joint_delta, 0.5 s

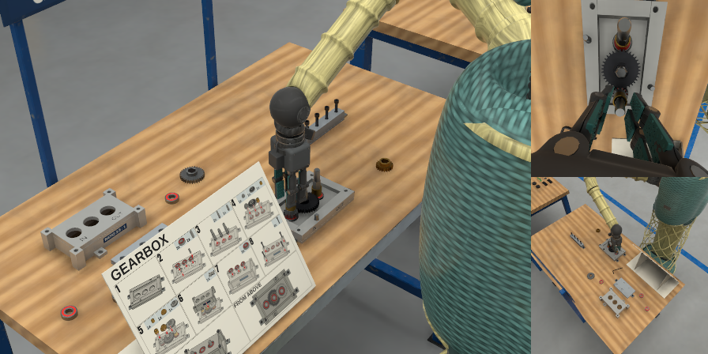R joints 108 45 46 123 84 58 7, 589 -193 86, 0 0 -100, -92 39 0, 30. Torso joints 811. Base. Camera -147 1079 1242, 43 -68 -60, -85 -52 -2

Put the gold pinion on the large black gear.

R575605473545525546422519 B500500500
